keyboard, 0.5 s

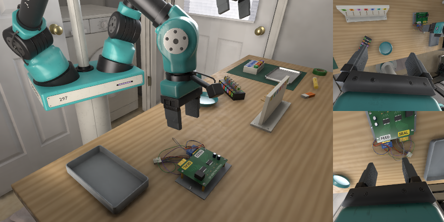R 51 294 468, 12 99 -9, -65 1 -76, 63. L 222 83 786, 12 87 -49, -82 -19 -54, 94. Camera 406, 2 51 86, 100 -3 0

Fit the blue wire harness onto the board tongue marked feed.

R> a27 r25 w21 k9 l12 z11
